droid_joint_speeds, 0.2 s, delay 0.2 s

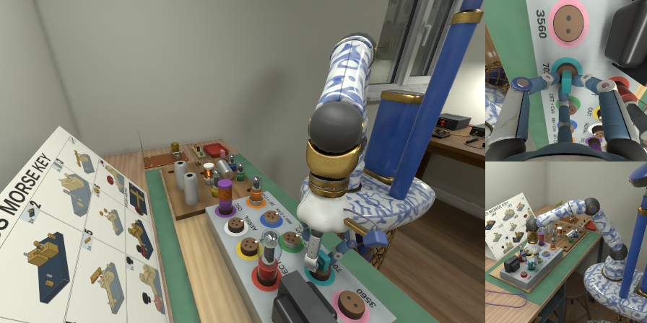R joints -26 29 15 86 -3 64 67, 454 320 91, -2 8 -100, 90 -44 -6, 20, tips 0 -20 146, 12 12 145, -17 4 146. Torso joints 577. Base. Camera 704 530 434, -36 -83 -44, -92 39 1

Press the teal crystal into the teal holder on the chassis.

[0.01, -0.06, 0.00, -0.06, 0.02, 0.12, -0.01, 0.79, 0.000, 0.006, -0.001, 0.006, -0.007, 0.000, 0.000, 0.000, 0.000, 0.000, 0.000, 0.000, 0.00]
